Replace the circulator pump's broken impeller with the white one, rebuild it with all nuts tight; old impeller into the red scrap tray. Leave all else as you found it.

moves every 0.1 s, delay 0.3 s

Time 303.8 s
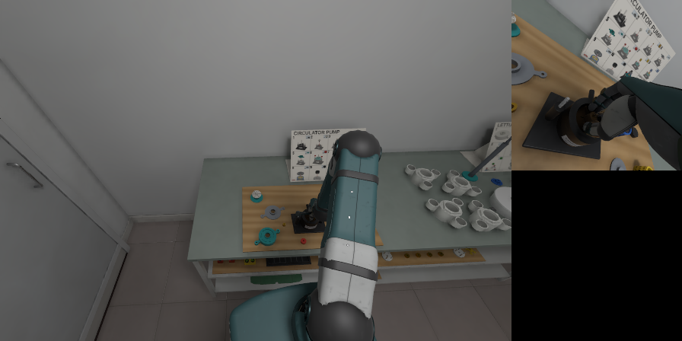C547 R567723387500600500527500596021t515527624i524564626m506564625e559584344

Rt500505500i500494500m500495500
Ri500494500m500495500
Rt500504500i500499499m500495500
Rt500502500i499497499m500499500
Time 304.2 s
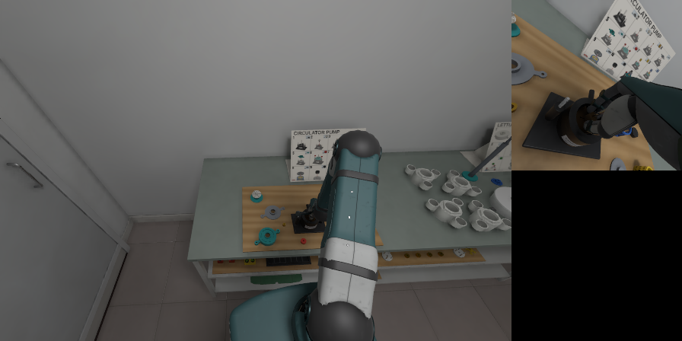C547 R567723387500600500527500596012t515531624i524558626m506558625e559584344

Rt501506498i499495498m500499498
Rt501510497i499493498m500497497
hold
Ri498493498m500496499
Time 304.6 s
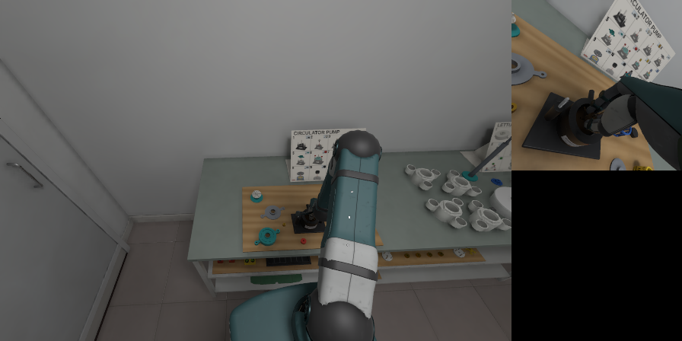C547 R567723387500600500527500596009t515532625i524556626m506556626e559583344

hold
hold
hold
hold
